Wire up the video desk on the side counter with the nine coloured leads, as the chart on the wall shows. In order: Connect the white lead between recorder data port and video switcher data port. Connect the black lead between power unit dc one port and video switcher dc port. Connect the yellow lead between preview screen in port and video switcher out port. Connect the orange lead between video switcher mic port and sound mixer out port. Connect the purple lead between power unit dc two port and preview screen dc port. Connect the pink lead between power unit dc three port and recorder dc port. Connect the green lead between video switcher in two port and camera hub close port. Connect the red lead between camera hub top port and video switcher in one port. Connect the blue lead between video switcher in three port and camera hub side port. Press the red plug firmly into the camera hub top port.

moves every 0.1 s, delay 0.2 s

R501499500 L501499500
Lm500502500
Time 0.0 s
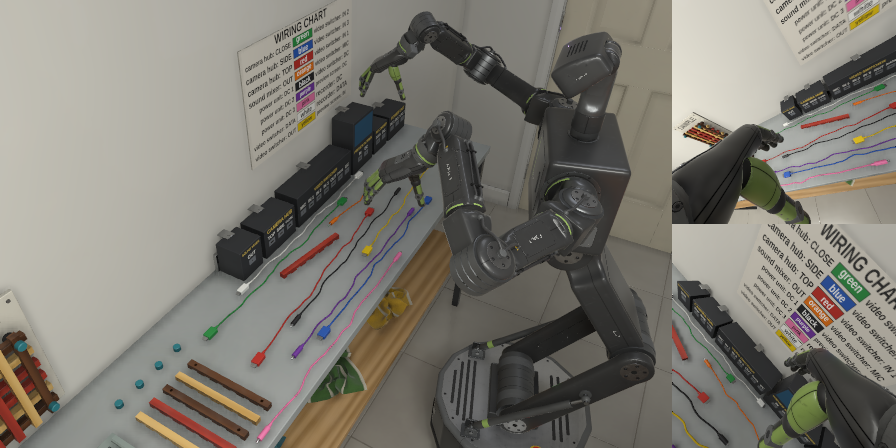C539 R530683622500600500403500526096t515488623i521606624m504606625r487607622l472604602e607676653 L530693505500600500597500475096t515512623i521394624m504394625r487393622l472396602e561673429

Li498500500m500519499r500511501l500502501
Li496500500m500544485r500542494l502524507
Li495500500m501556462r502564467l506554496
Lm502543456r503553448l507562468
Li498500500m502519467r502525453l504540454
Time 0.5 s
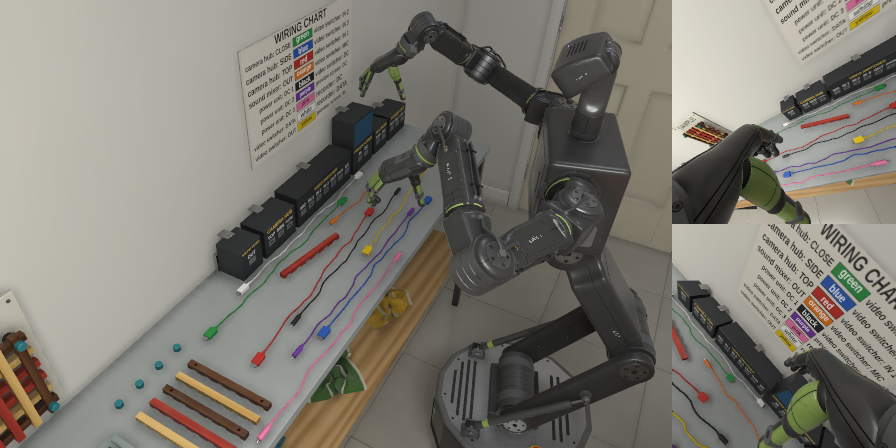C539 R530683622500600500403500526096t515488623i521606624m504606625r487607622l472604602e607676653 L530693505501600500597499475081t515512623i518394624m504437611r488435615l474421609e561673429

Lr501504475l502513464
Lm501501493
Lm500500496r500500498
Rm500498500 Lr500500498l501500498
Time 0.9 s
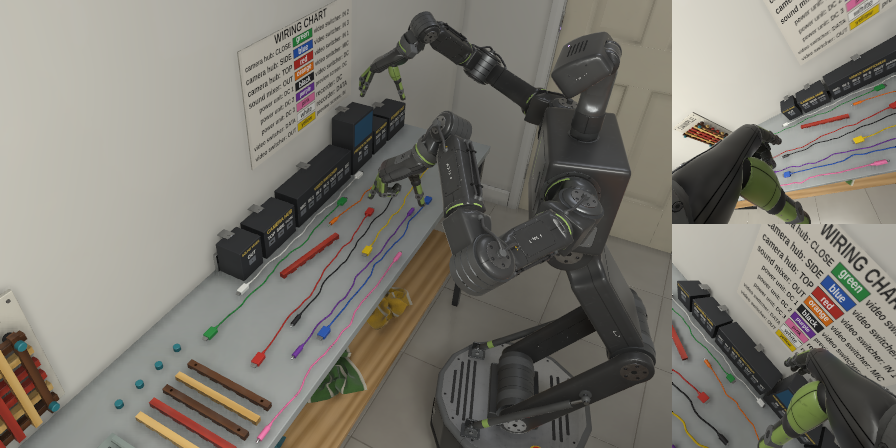C539 R530683622500600500403500526096t515488623i521606624m504606625r487607622l472604602e607676653 L530693505501600500597499475072t515512623i516395624m506456578r490460569l478461564e561673429

Ri498500500m500481499r500489501l500498501
Ri496500500m500456485r500458494l502476507 Ll500500498
Ri495500500m502444462r502436467l506446496 Ll500500498
Rm502457456r503447447l507438468
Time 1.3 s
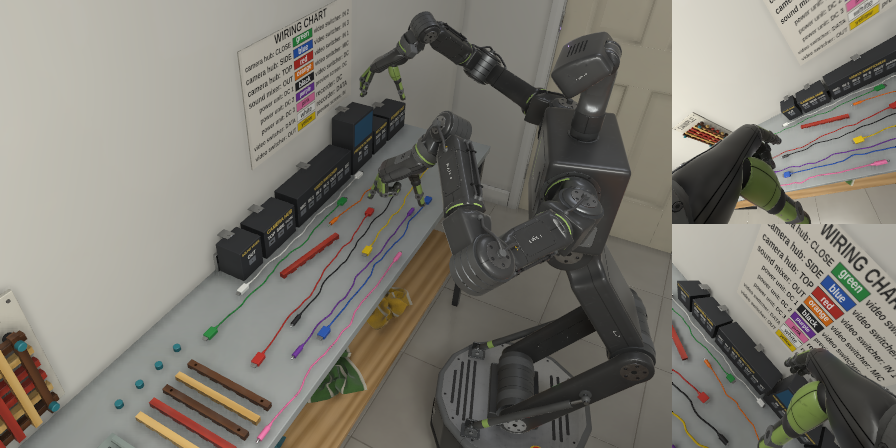C539 R530683622500600500403500526096t515488623i520606624m504595625r487601622l472603603e607676653 L530693505501600500597499475072t515512623i516395624m506456575r490460566l479461562e561673429

Ri498500500m502481467r502475452l504460454
Rm501495486 Ll500500499
Rm500498493l501500485
Rm500500495r500500498l501500497
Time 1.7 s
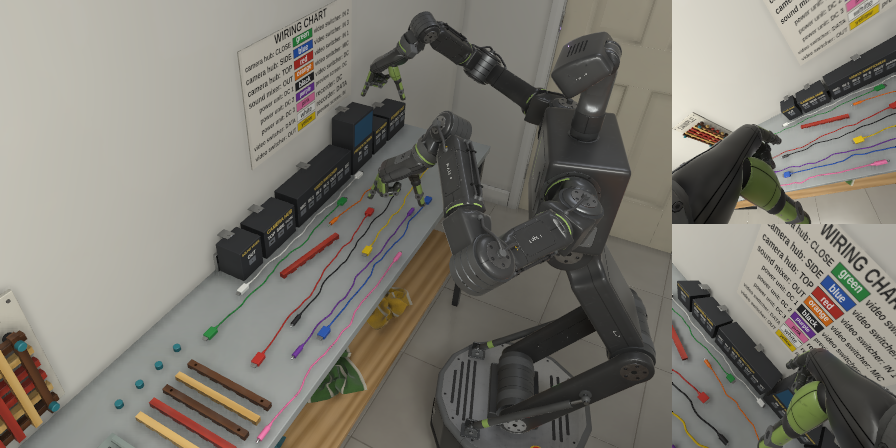C539 R530683622500600500403500526072t515488623i516605624m506544579r490540568l478539566e607676653 L530693505501600500597499475072t515512623i516395624m506456575r490460566l479461560e561673429

Rl501500498 B502502494
B508508481
Rl500500498 B515515463
Rl500500498 B522520449
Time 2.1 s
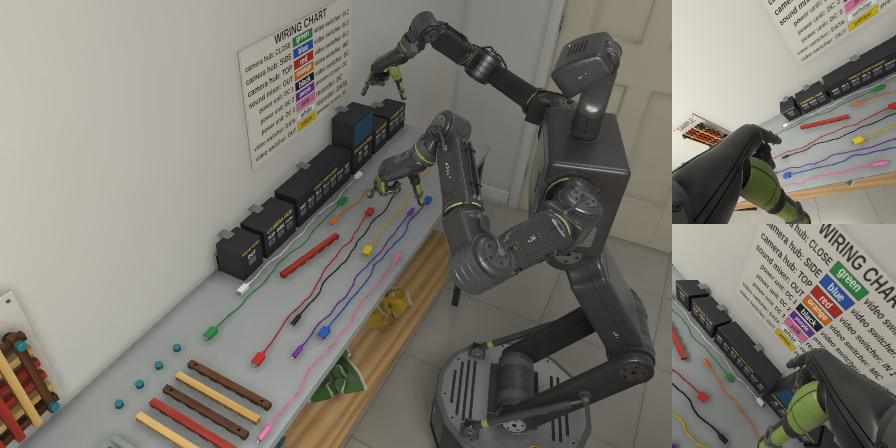C539 R532683624500600500404500528072t515488623i516605624m506544574r490540567l479539562e609676652 L529692507500600500596500472072t515512623i516395624m506456575r490460566l478461560e557673430

B526524440
B526524440
B523521445
B517516457
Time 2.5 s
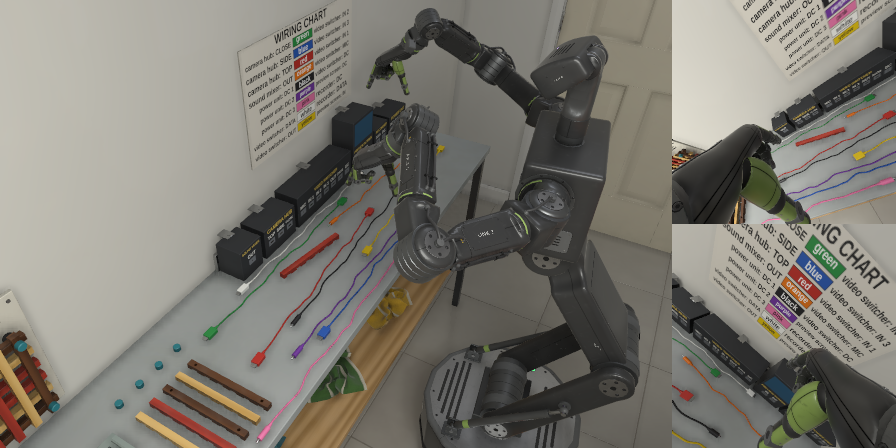C539 R535684635500600500410500544072t515488623i516605624m506544574r490540567l478539560e617676650 L512693521501600500590499456072t515512623i516395624m506456575r490460566l478461560e528673440

B510510474
hold
hold
hold
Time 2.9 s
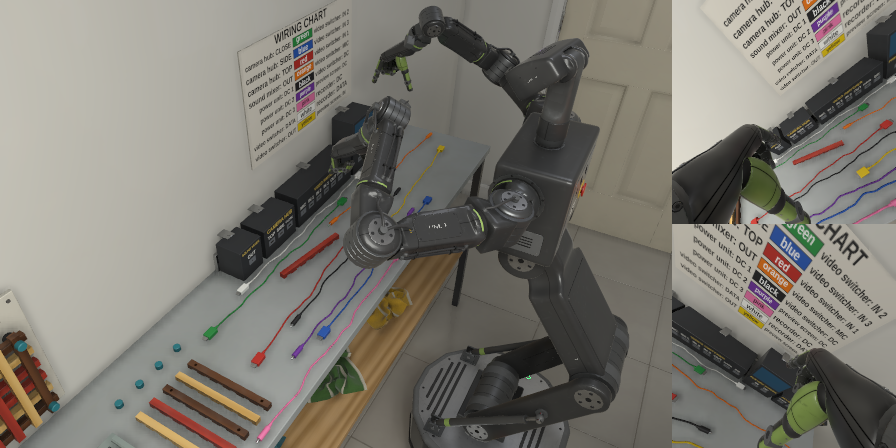C539 R539683641500600500414500552072t515488623i516605624m506544574r490540567l478539560e622676649 L506693529501600499586499449072t515512623i516395624m506456575r490460566l478461560e515673447

hold
hold
hold
hold
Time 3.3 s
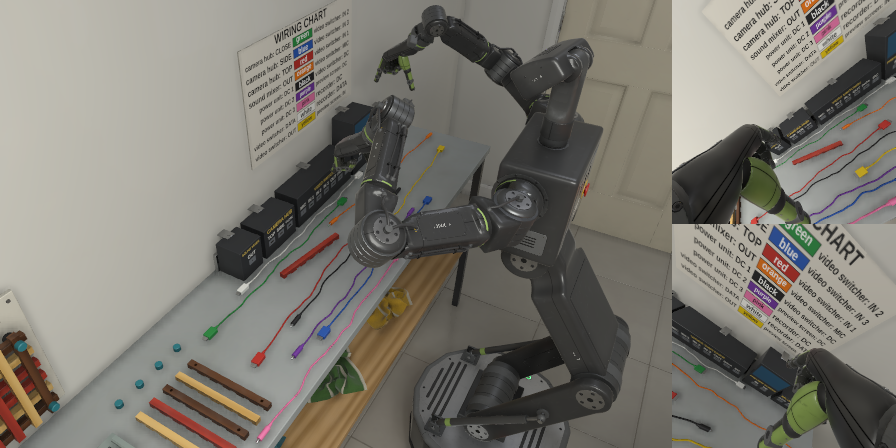C539 R540683641500600500414500552072t515488623i516605624m506544574r490540567l478539560e622676649 L507693529500600500586500449072t515512623i516395624m506456575r490460566l478461560e515673447

hold
hold
hold
R500503499501499500500t500509501i499491501 L497503499499501501500t500491501i499509501
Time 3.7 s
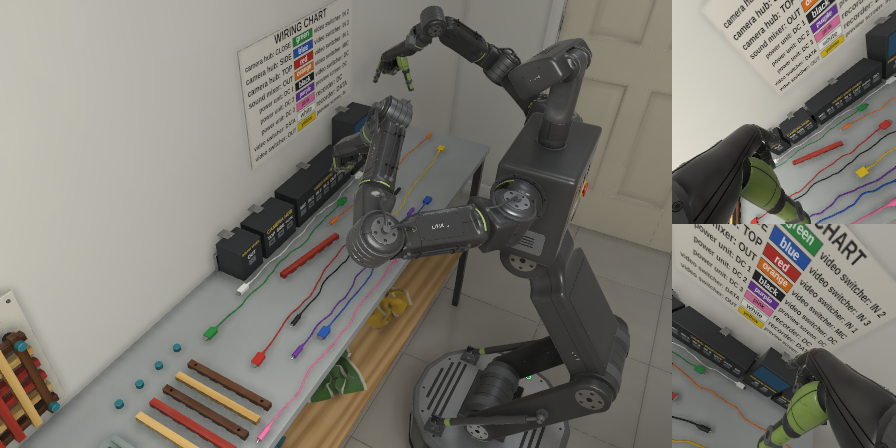C539 R539683641500600500414500552072t515488623i516605624m506544574r490540567l478539560e622676649 L507693529500600500586499449072t515512623i516395624m506456575r490460566l478461560e515673447

R498509499503497500500t500512501i499489501 L493508498498503502500t500488501i499511501
R497517499505495499500t500514501i500487501 L487514496497505504500t500486501i500513501
R497523498506493499500t500512500i500487500 L482519494497507505500t500488500i500513500
R496525498507492499500t500513500i500487500 L479522493496508506500t500487500i500513500
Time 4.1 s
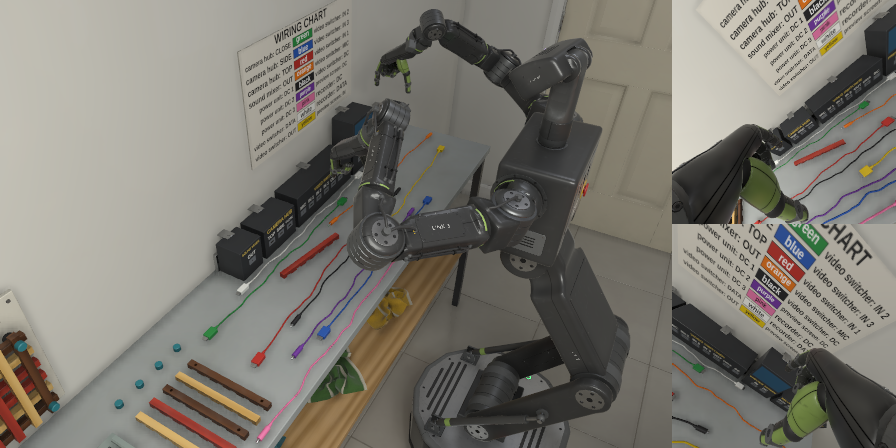C539 R538688641501600504412499548055t515499624i515594625m506544574r490540567l478539560e622678649 L503697528497600497583501445055t515501624i515406625m506456575r490460566l478461560e515675445

R496527498508492499500t500513500i500488500 L478523493496508507500t500487500i500512500
R496528498508492499500t500513500i500487500 L478523493496508507500t500487500i500513500
R496528499508491499500t500511500i500488500 L477523493495508507500t500489500i500512500
R496527499508491499500t500509500i500488500 L478524494495508507500t500491500i500512500
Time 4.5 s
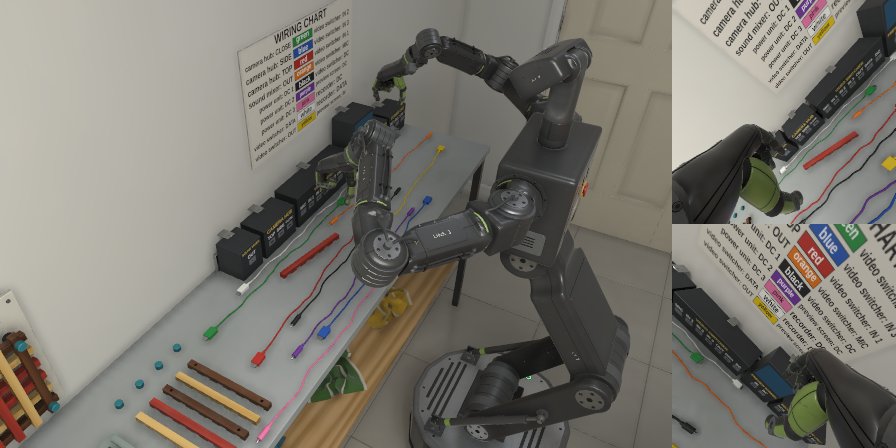C539 R536698641501599515408496538035t515512624i515581625m506544574r490540567l478539560e623682650 L494706525489599492577504436035t515488624i515419625m506456575r490460566l478461560e517680441

R496528499508492499500t500508500i500495500 L478524494496509507500t500492500i500505500
R496528498508492499500t500507500i500495500 L478524493496509507500t500493500i500505500
R496528498508491499500t500503500e505510501 L478523492496508507500t500497500
R496528499508491500500t500499500i500499500e503509500 L478523493495508507500t500501500i500501500
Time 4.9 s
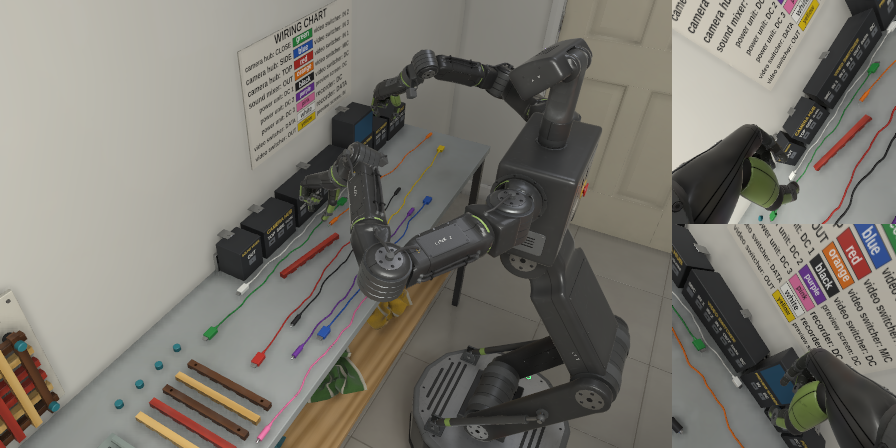C539 R533712641501596528403494523017t515524624i515569625m506544574r490540567l478539560e625689650 L482718522476596487566506425017t515476624i515431625m506456575r490460566l478461560e520686436

R497528499508492499500t501506498i501492498m500500499r500501499l501500499e502510500 L478523493495508507500t501494498i501507498m500500499r500500499l501500499
R497528499508492499500t500501500i500499500m500500501 L479524494496509507500t500499500i500501500r500499500l501500500
R496527499508491499500t500507499i500493499m500500499 L478523494496509507500t500493499i500506499r500500499l500500499
R496528499507491499500t500511497i501490497m500500497r500500497l500500497 L478524493495508507500t500489497i501511497m500500497r500500497l500500498e501504499
